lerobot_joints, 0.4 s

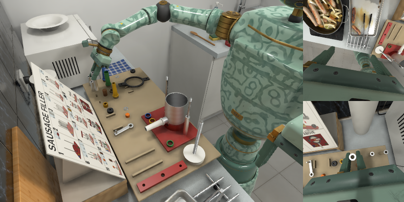R joints 101 62 -107 75 -105 56 -4, 614 -470 197, 55 3 -83, 7 -100 1, 17. L joints 136 46 -115 81 162 -127 77, 476 324 413, 0 0 -100, 0 -100 0, 110. Torso joints 419. Base. Camera 741 335 730, -35 -65 -67, -87 48 -1
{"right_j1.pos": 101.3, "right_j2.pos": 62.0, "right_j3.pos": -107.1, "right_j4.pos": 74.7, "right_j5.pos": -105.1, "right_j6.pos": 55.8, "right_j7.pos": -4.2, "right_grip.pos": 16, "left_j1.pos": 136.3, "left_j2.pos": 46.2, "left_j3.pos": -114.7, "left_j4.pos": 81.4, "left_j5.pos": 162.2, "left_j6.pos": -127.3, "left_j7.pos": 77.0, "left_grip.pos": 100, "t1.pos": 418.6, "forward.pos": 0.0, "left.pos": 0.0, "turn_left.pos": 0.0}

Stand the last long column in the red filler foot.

{"right_j1.pos": 110.0, "right_j2.pos": 61.7, "right_j3.pos": -108.0, "right_j4.pos": 85.3, "right_j5.pos": -102.5, "right_j6.pos": 70.3, "right_j7.pos": -21.5, "right_grip.pos": 0, "left_j1.pos": 136.4, "left_j2.pos": 46.2, "left_j3.pos": -114.8, "left_j4.pos": 81.3, "left_j5.pos": 162.3, "left_j6.pos": -127.4, "left_j7.pos": 77.0, "left_grip.pos": 100, "t1.pos": 417.6, "forward.pos": 0.0, "left.pos": 0.1, "turn_left.pos": 0.0}
